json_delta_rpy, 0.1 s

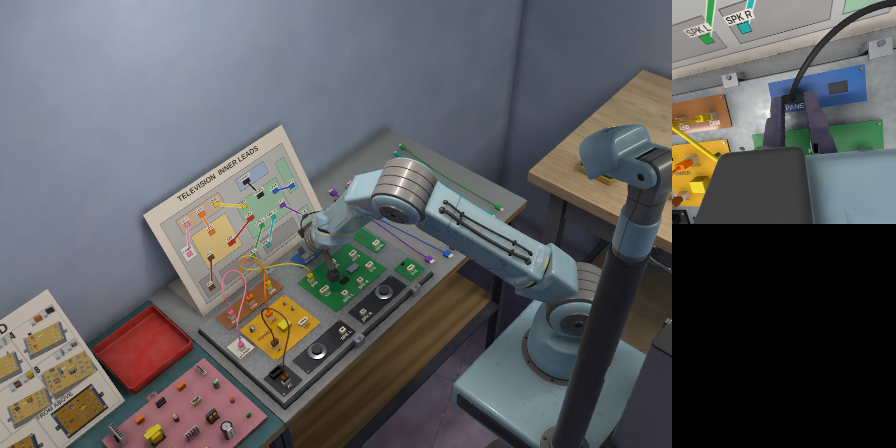R 676 162 72, 62 1 -79, 0 -100 -1, 20. Base. Camera -267 878 1343, 53 -46 -71, -71 -70 -7

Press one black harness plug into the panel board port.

{"arm": {"grip": 0.00}}
